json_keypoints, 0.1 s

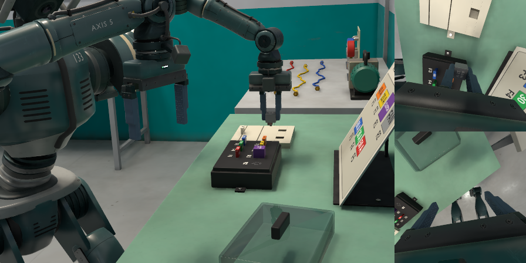R 417 3 243, 0 0 -100, 0 -100 0, 110. L 291 559 119, 0 1 -100, 90 44 0, 27. Base. Camera 1082 -652 486, -64 72 -27, 76 65 -6
{"right": {"points": [416.5, 2.7, 362.9, 416.5, 67.6, 242.9, 416.5, -62.4, 243.0]}, "left": {"points": [291.9, 557.8, 239.4, 312.2, 569.0, 119.4, 270.4, 548.4, 119.4]}, "base": [0.0, 0.0, 0.000]}

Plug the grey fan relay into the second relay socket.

{"right": {"points": [416.7, 2.6, 363.3, 416.7, 67.6, 243.3, 416.7, -62.4, 243.4]}, "left": {"points": [314.2, 505.3, 239.3, 322.9, 509.9, 119.3, 305.0, 501.1, 119.3]}, "base": [-0.1, 0.1, 0.000]}
